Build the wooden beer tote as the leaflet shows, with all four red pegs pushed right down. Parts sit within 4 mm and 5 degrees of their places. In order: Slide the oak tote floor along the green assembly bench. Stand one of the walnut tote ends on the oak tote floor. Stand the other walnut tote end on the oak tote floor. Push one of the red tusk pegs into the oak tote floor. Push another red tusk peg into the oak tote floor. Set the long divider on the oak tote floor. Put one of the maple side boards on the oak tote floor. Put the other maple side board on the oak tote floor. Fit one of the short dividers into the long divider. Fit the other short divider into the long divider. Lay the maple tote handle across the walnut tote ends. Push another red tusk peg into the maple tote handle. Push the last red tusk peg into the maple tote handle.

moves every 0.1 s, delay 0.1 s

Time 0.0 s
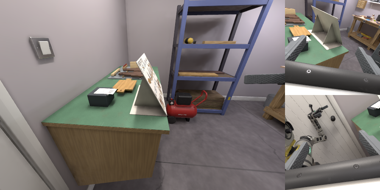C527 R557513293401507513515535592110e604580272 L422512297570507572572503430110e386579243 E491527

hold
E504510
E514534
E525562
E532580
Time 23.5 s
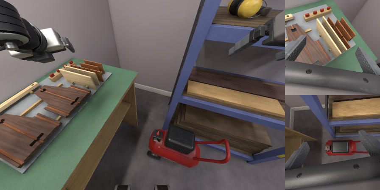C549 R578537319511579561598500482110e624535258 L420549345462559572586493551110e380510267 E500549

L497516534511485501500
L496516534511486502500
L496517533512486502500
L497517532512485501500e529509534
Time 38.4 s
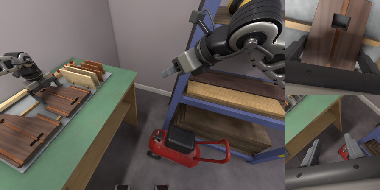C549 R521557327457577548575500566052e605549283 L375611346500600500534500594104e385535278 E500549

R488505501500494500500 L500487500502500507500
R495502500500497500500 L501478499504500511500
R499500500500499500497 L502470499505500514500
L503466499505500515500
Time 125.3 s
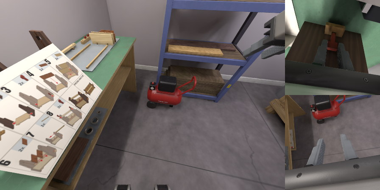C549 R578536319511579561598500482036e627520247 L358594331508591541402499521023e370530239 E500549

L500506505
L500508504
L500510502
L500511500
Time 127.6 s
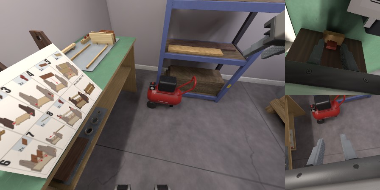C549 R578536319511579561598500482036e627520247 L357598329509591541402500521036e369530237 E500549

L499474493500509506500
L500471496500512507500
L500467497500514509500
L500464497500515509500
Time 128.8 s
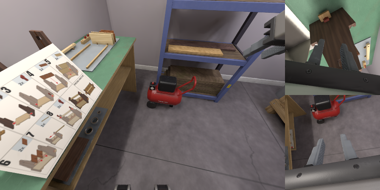C549 R578536319511579561598500482036e627520247 L357555323498592540438467571036e369528233 E500549

L500463497500515509500
L500464497500515510500
L501464497500515510500
L506467498500516510500
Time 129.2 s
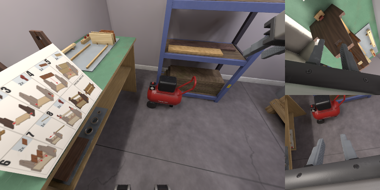C549 R578536319511579561598500482036e627520247 L357537321494591542465459584036e370526239 E500549

L513473499500516510500
L522480501500515510500
L532487502500515510500
L539492503500515510500
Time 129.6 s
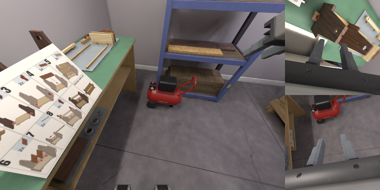C549 R578536319511579561598500482036e627520247 L364526321490589544492456589036e370524242 E500549

L543495504500515509500e502495505
L544495504500516509500e502492507
L545495504500516509500
L545496504500516509500
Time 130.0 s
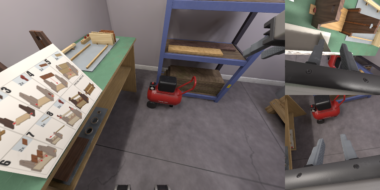C549 R578537319511579561598500482036e627520247 L383524322487588547520456588036e371521246 E500549

L545496504500516510500
L544496504500516510500
L544496504500515509500
L545496504500515509500e509485521
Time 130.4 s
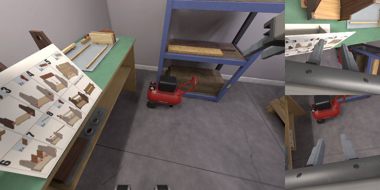C549 R578537319511579561598500482036e627520247 L403522324486585550547461579036e373517254 E500549

L545496505500516509500
L545495504500516509500
L545496504500516510500
L545496504500516510500
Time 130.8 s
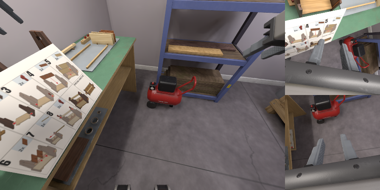C549 R578537319511579561598500482036e627520247 L423520326486583553569470565036e379510265 E500549

L545495504500516509500e521478523
L545495504500515509500e522474519
L545495504500515509500e525476520
L545496504500516509500e527475517
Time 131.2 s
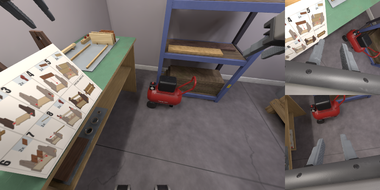C549 R578537319511579561598500482036e627520247 L443518327486581557586482547036e389500275 E500549

L545496504500516510500e529476516
L542495504500515509500e529481516
L538496503500513507500
L529497503500510506500
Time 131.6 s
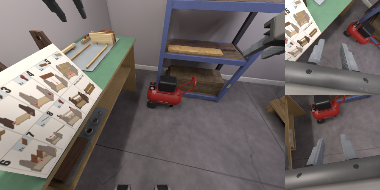C549 R578536319511579561598500482036e627520247 L460516329488580559596494528036e399493280 E500549

L519499502501507504500
L510500501
L503500500500501500500
hold
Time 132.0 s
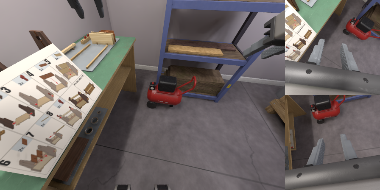C549 R578536319511579561598500482036e627520247 L469515330489578561598500517036e406490284 E500549

hold
B503500499
B511500496
L500500501 B522500492
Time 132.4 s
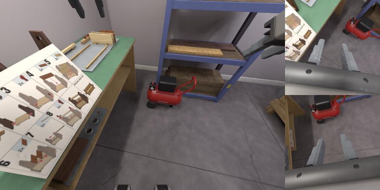C549 R578536319511579561598500482036e627520248 L469515330490578561599500517036e406490285 E500549

B533500488
B543499484
B552499481
B558499479
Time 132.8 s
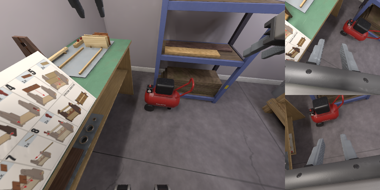C549 R578536319511579561598500482036e627520248 L469515330490579561598500517036e406490284 E500549

B562499477
B565498476
R501500500 L501500500 B565498476
B563499477
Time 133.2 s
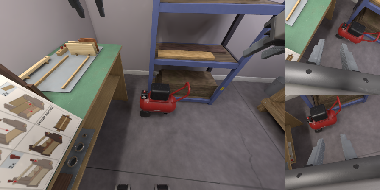C549 R578536319511579561598500482036e627520247 L469515330490579561598500517036e406490284 E500549

B559499478
B554499480
B547499483
R500500499 B538500486
